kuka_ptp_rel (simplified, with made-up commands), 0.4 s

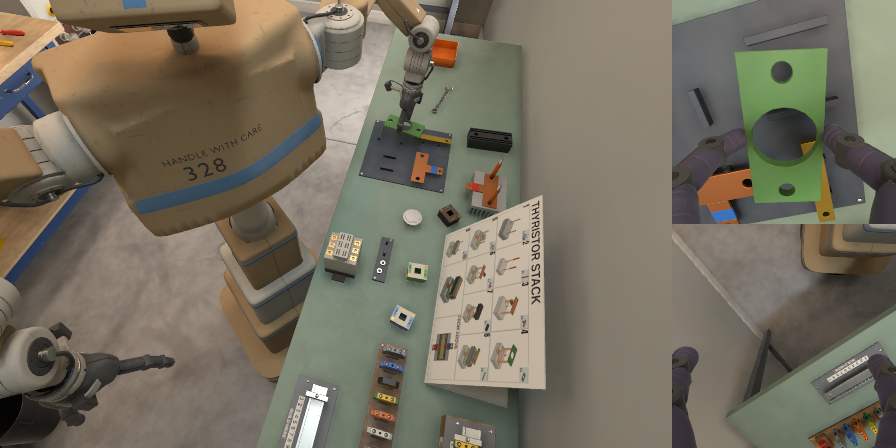R joints -32 140 24 126 -50 22 69, 313 -352 290, 0 0 -100, 0 100 0, 126, tips 0 -74 146, 0 74 147. L joints 89 135 -127 104 -53 -8 -6, -39 594 75, 0 0 -100, -47 88 0, 54, tips 0 36 146, 0 -35 147. Torso joints 667. Base. Camera 567 -106 918, -43 29 -86, 57 82 -1

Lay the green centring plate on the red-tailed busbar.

R: PTP_REL {A1 0.21, A2 -0.01, A3 0.00, A4 0.03, A5 -0.08, A6 0.17, A7 -0.02}
L: PTP_REL {A1 -4.46, A2 -12.97, A3 11.38, A4 1.16, A5 -6.88, A6 2.66, A7 -8.84}
L: GRIP(39.5)
SET_torso({t1 -1.0})
